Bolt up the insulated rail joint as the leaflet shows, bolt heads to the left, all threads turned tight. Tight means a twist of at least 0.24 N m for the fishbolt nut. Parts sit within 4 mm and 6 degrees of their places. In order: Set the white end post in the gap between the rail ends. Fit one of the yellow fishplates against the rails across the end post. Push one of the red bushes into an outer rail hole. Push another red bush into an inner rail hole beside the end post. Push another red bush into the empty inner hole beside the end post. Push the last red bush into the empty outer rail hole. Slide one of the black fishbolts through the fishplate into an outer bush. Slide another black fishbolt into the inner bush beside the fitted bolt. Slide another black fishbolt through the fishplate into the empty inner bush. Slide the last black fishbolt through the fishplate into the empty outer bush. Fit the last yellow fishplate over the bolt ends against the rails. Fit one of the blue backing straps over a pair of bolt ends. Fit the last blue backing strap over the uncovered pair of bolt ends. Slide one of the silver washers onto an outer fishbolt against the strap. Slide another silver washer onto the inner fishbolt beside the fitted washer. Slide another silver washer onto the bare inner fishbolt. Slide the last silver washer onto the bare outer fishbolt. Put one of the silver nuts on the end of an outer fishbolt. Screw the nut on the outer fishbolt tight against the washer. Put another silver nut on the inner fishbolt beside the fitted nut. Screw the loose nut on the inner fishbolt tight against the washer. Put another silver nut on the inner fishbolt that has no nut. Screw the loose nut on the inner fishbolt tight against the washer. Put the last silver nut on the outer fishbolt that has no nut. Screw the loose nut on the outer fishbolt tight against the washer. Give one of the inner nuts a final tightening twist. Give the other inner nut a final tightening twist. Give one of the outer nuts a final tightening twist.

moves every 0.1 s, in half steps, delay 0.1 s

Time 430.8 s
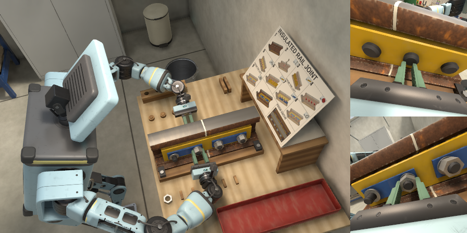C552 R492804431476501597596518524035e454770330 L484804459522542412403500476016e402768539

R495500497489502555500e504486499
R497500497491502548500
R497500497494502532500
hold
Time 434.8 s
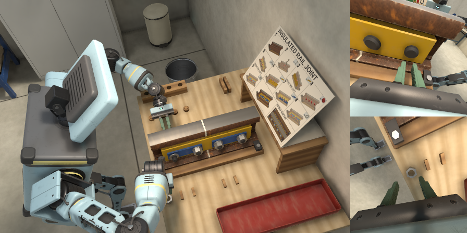C552 R454807383500600500600500508053e448721313 L455805459521542412403500477016e383764552

hold
hold
hold
R506534498500498500500e508532501
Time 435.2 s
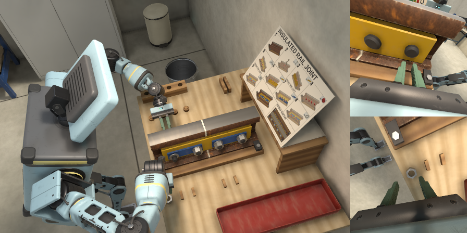C552 R454807384500600500600500508053e448721313 L455805459521542412403500477016e382765552

R510568494500496500500e515558502
R510576494
R507564496500498500500
R503552497e508536503
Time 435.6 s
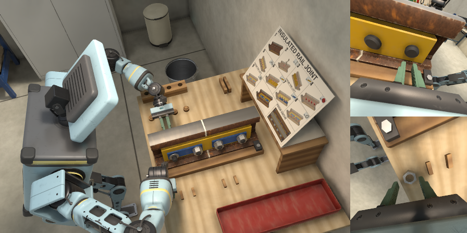C552 R456820382500600500599500510053e450730313 L455805459521542412403500477016e382764552

R502542499e504540499
R500524500e500530494
hold
hold
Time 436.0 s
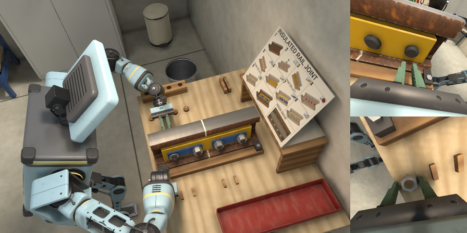C552 R456827382500600500599500511053e452738314 L455805459521542412403500477016e382765552

R500500500500500500468
hold
hold
hold
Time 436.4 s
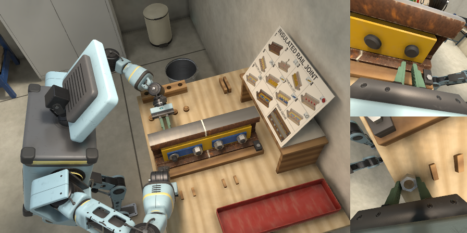C552 R456827382500600500599500511036e451738314 L455805459521542412403500477016e382764552

hold
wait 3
R504466510513498502500
R508438522528498505500
R509446529541498507500
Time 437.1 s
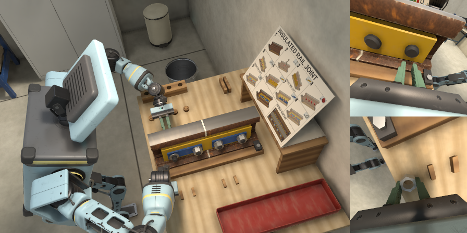C552 R457823384499600507599500511035e450737312 L455805459521542412403500477016e382764552

R511468533548498509500
R514476538550496509500e466520455
R514478538552496508500e470524465
R514476538552498508500
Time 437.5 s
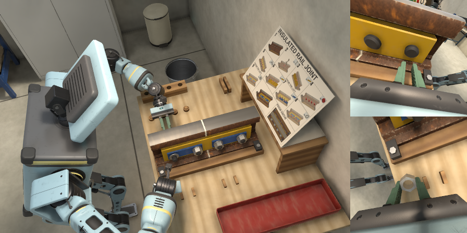C552 R459815391492591540599502515035e442739301 L455805459521542412403500477016e382765552

R513474536553498509500
R513476533552496511500
R515474532550496509500
R513472533552496508500
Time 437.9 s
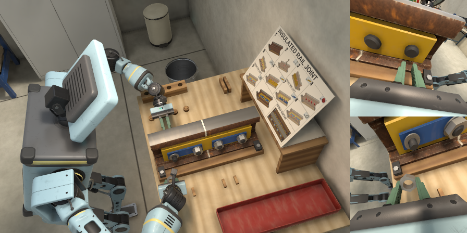C552 R462810399485568572598503518035e437747295 L455805459521542412403500477016e382764552

R513472533552498508500
R514472531553498509500
R514470531553496509500
R515470529552496508500
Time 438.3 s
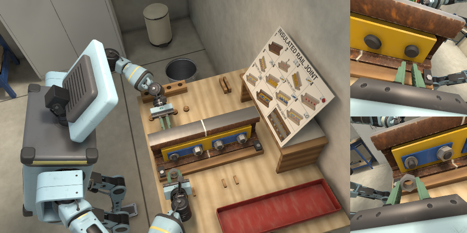C552 R465804406480535592598502521035e435759295 L455805459521542412403500477016e382764552

R512474529549498508500e504560529
R506498534538498507500
R499520538525498505500
R497520527513500502500
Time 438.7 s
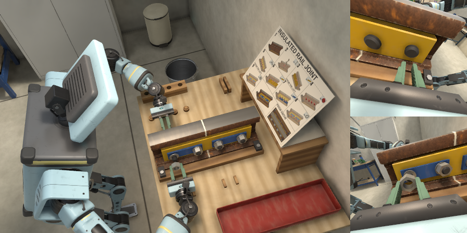C552 R467802413477503597597500523035e435773301 L455805459521542412403500477016e382764552

hold
hold
hold
R501500510 L502498485
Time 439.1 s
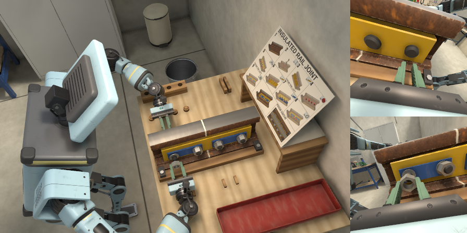C552 R467804415477500597597500523035e436777304 L455805459521542412403500477016e382764552

R500502518 L505496472
R499502520 L505496469
R496500517 L505498475
R496498511 L504498480
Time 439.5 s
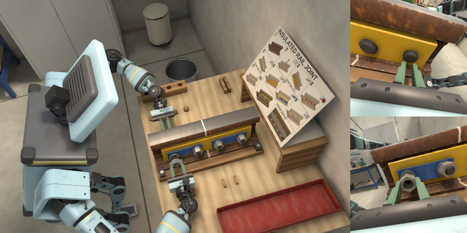C552 R467804419477500597597500523035e437778306 L456804454521542412403500477016e385765551

L504498483
L504500489
hold
hold
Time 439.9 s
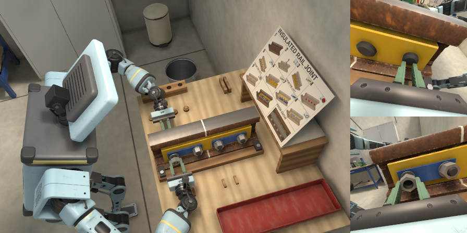C552 R466804420477500597597500523035e437779307 L457804452521543412403500477016e387765550

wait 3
R500500494
hold
R502500496
hold
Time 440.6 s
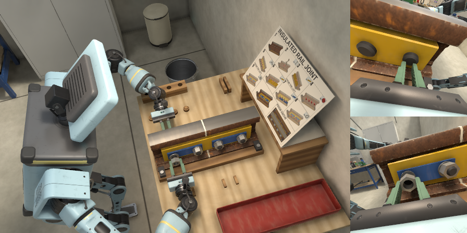C552 R466804419477500597597500523035e437779307 L457804452521543412403500477016e387765550

hold
R498500507
R496500514498500507500
R496500511490500540500
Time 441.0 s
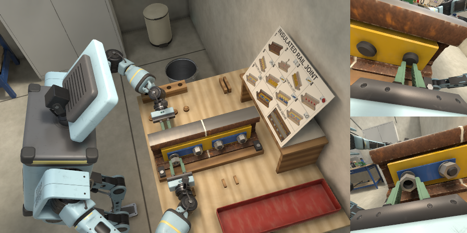C552 R466804421477500597597501523035e437779307 L457804452521543412403500477016e387765550

R497500503482500577500e515478502
R498500501478500594500
R498500501476500598500
R498500501476500598500
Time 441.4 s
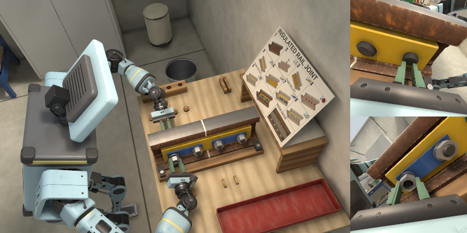C552 R465804421476500597581555520035e440775308 L457804452521543412403500477016e387765550

R500500503476500598500e517472504
R500500503476500598500
R500500503478500591507
R501500502486502557500
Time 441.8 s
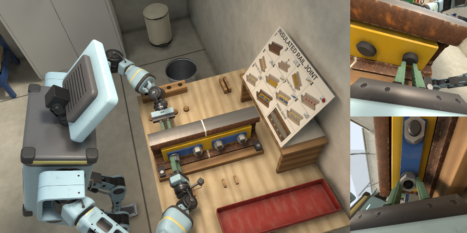C552 R465803421476500597524597506035e443769308 L457804452521543412403500477016e387765550

R501502502496502517513
R501504502508502461500
R500504500521500415500e490520498
R500502497525500395500
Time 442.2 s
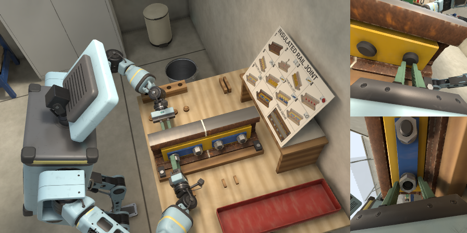C552 R465803422477500597530595507049e443769309 L457804452521543412403500477016e387765550

R502502499526500393500
R503502497527500391500e482528497
R503502497528500393500
R502500499527502394500
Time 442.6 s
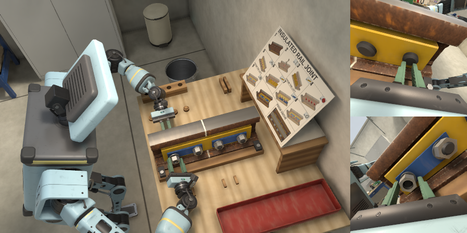C552 R466804422476500597589541522049e440775308 L457804452521543412403500477016e387765550

R502502499526502393500e483528499
R502500499527500391500
R502500499525500401481
R503502497515500439500e493514501
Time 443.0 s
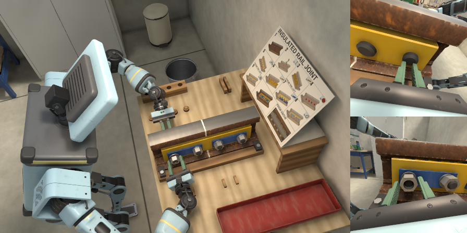C552 R466804422476500597589461522048e436782308 L457804452521543412403500477016e387765550

R500500497504500483500
R497502497490500540500
R496500498480500587500
R496500498474500607492e516468497
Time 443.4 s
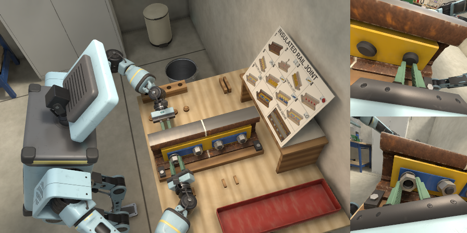C552 R466804422477500597590463522036e436783308 L457804453521543412403500477016e387765550

R496498498474500610500
R497498497474500610500
R499496498474500610500
R499496498474500607500e520468501
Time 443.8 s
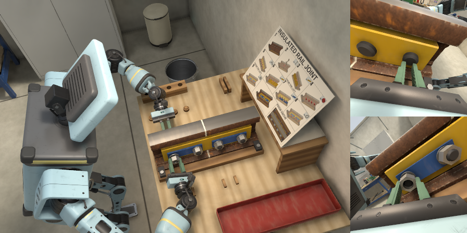C552 R465804422476500597586546521036e439776308 L457804452521543412403500477016e387764550

R500496500474500607500
R502496499474500607500
R503496500476502600500e515470505
R503498500486502563500
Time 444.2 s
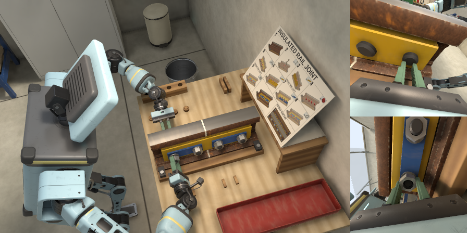C552 R465803422476500597526596506035e443770308 L457804452521543412403500477016e387765550

R503500500496502522500
hold
L501500489
R504500499500500500513
R503500500
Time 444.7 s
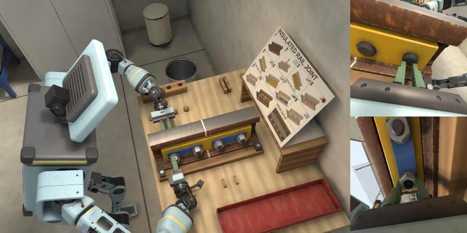C552 R465803422476500597507600502035e444767309 L457804452521543412403500477016e387765550

R502500499503502492500
R499502498511502455500
R500502497520500413500
R502504499525500395500
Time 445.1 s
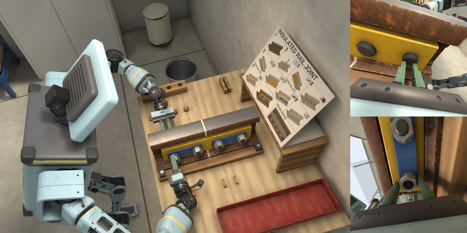C552 R465803422477500597520598505048e444769309 L457804452521543412403500477016e387765550

R503504497527502391500e485528498
R502504499527502391500
R502502499526500393500
R502502499527500394500
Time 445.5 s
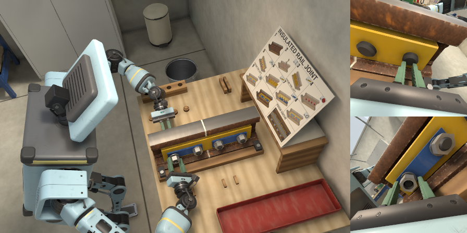C552 R465804422477500597584550520048e440775308 L457804452521543412403500477016e387764550

R504500499528500393500e486528502
R504502499526500393500
R504500499524500400481
R502500499517500437500
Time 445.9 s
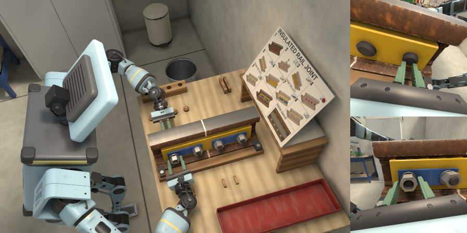C552 R466804422476500597593470523048e436781308 L457804452521543412403500477016e387765550

R500500497505500485500
R497502497490500540500e507484496
R496502498480500587500
R496500498474500607492
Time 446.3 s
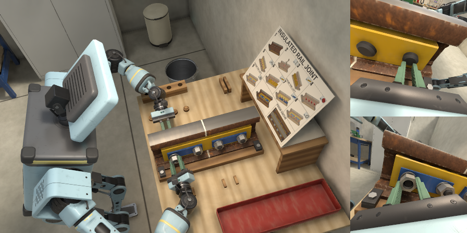C552 R466804422476500597587455521036e436783308 L457804452521543412403500477016e387765550

R496500498473500612500e519468497
R496498498474500610500
R499498498474500607500
R499498498474500607500
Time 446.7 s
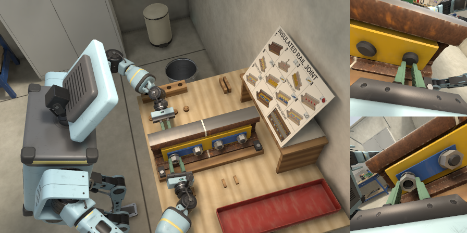C552 R465804422476500597591536522035e439776308 L457804452521543412403500477016e387765550

R499496498474500607500e518466503
R500496500473500609500
R500496500475500602507
R502498499486502563500
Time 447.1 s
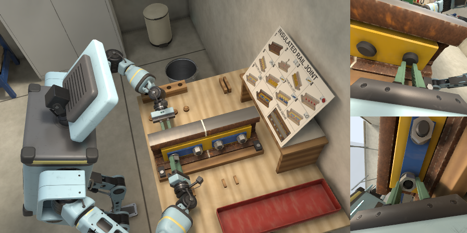C552 R465803422476500597535593508035e443770309 L457804452521543412403500477016e387765550

R502500499498502515514
R502502499510500460500
R502504499521500415500e489520496
R502502499527502394500
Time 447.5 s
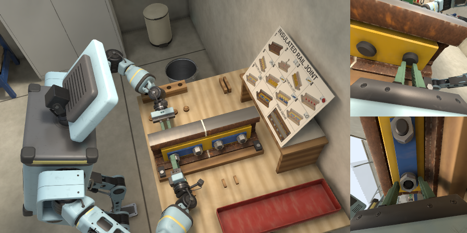C552 R465803422476500597520598505049e443769309 L457804452521543412403500477016e387765550

R500502497527502391500
R500504497526500393500e485528498
R503502497526500393500
R503502500527500391500
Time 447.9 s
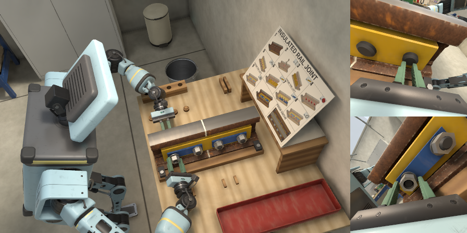C552 R465804422476500597584551520049e440775308 L457804452521543412403500477016e387765550

R503502500528500393500e484528503
R504500499527500394500
R504500499524502400480
R502502499516502436500
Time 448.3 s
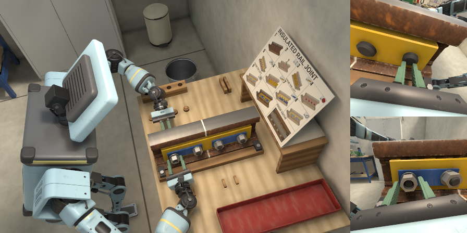C552 R466804422476500597593470523049e437781308 L457804452521543412403500477016e387764550

R500500497505500485500
R497500497490500543500
R496500498479500588500e517472495
R496500498476498606492
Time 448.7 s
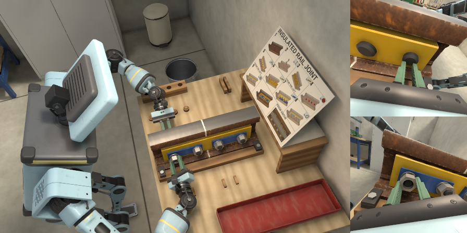C552 R466804422477500597587455521036e435783308 L457804452521543412403500477016e387765550

R496498498474500610500
R496498498474500610500e517468498
R499496498476500609500
R499496498474500607500
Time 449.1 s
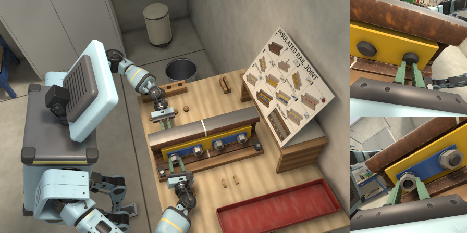C552 R465804422476501597591536522035e439776308 L457804452521543412403500477016e387765550

R500496500474500607500
R500496500474502607500e517468504
R502496499476502600500
R503498500486502563500
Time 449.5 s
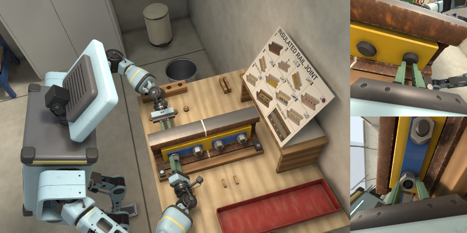C552 R465803422476501597535593508035e443770309 L457804452521543412403500477016e387765550

R503500500496502522500
hold
hold
R503500500500502500514
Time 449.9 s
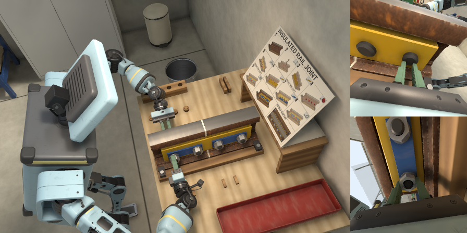C552 R465803422476500597507600501035e444768309 L457804452521543412403500477016e387765550

R503500500502502493500
R502502499513502454500
R500504497523500414500e488524495
R500504497525502395500
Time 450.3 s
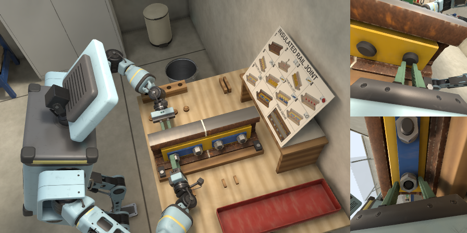C552 R465803422476500597529595507049e444769309 L457804452521543412403500477016e387765550

R502502499526502393500
R502502499527500391500e483528499
R503502497527500391500
R504502499527500394500
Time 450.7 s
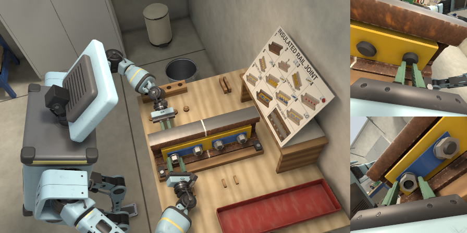C552 R465803422476500597589541521049e440775308 L457804452521543412403500477016e387765550

R502504499527500394500e486530502
R503500500527502391500
R504500499525502398480
R503500497514500437500
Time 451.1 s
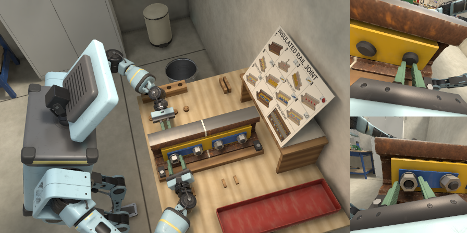C552 R466804423477500597589460521049e436782308 L457804452521543412403500477016e387765550

R500500497504500486500
R496500498492500542500e509484498
R496500498480498587500
R496500498474498607492
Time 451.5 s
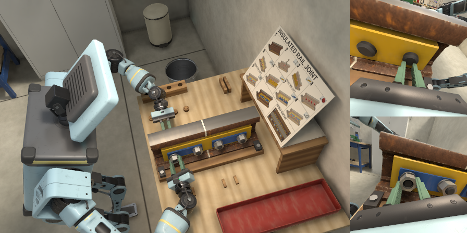C552 R466804422477500597591464522036e436783309 L457804452521543412403500477016e387765550

R496498498474500610500
R496498498474500607500e517468498
R497496500474500607500
R499496498476500609500
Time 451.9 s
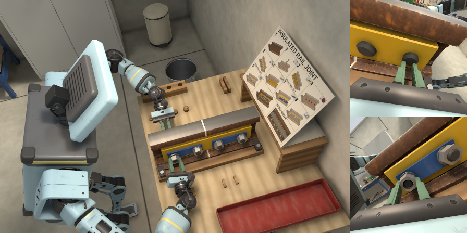C552 R465804422476501597587545521035e439777308 L457804452521543412403500477016e387765550

R499496498476500609500e517470501
R500496500474500607500
R500496500476500600507
R503498500484502564500
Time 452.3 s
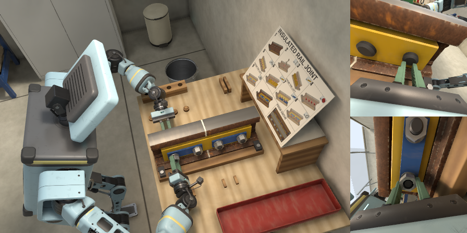C552 R465803422476500597526596506035e443770309 L457804452521543412403500477016e387765550

R503500500496502517513
R503500500511502458500
R499504498521500415500e487522498
R500504497525500395500
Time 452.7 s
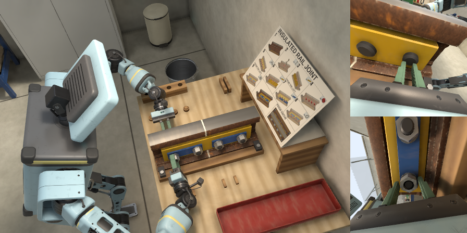C552 R465803423477500597529595507049e444769309 L457804452521543412403500477016e387765550

R503502497527500391500
R503504497527502391500e485530498
R502502499527502391500
R502502499526500393500
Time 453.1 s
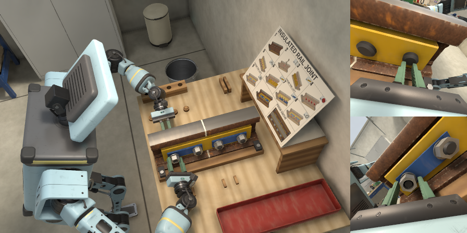C552 R465804423477500597589541521049e440775308 L457804452521543412403500477016e387765550

R504502499526500393500
R504500499527502394500e484528503
R502500499525500401481
R502500499516500436500
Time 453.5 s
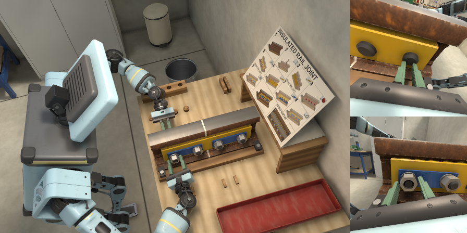C552 R466804423477500597590461521049e436782309 L457804452521543412403500477016e387765550

R502500499504500483500
R497502497492500542500
R496502498480500587500e516474497
R496500498474498607492
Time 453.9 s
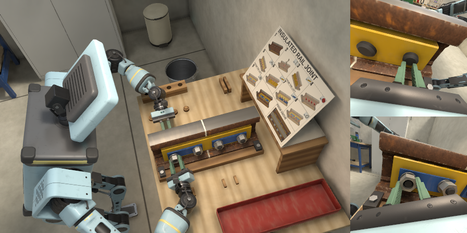C552 R466804423477500597591464522036e436783309 L457804452521543412403500477016e387765550

R496500498474500610500
R496498498473500609500
R496498498474500607500e518468500
R499498498474500607500
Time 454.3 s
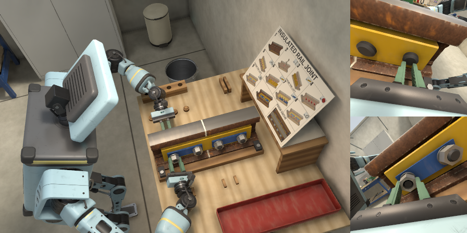C552 R465804423477500597587546521035e439777308 L457804452521543412403500477016e387765550

R499496498474500607500
R500496500474500607500e518468505
R500496500476500600500
R502498499484500564500
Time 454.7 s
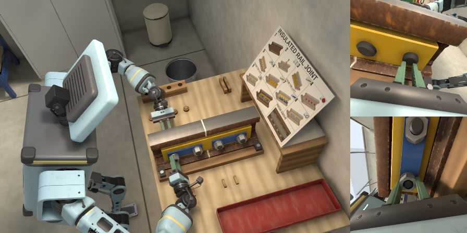C552 R465803423476500597526596506035e443770309 L457804452521543412403500477016e387765550

hold
R502500499500502503500
hold
hold
R502500499501500502514
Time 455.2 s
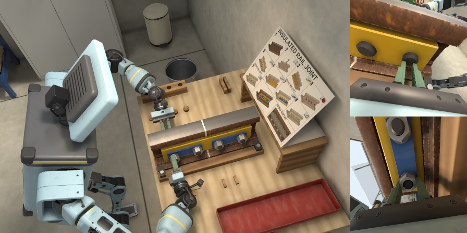C552 R465803423476500597507600501035e444768309 L457804452521543412403500477016e387765550

R502500499503500495500
R500500500511502455500
R500502500521502415500
R500504497525502395500e485526495
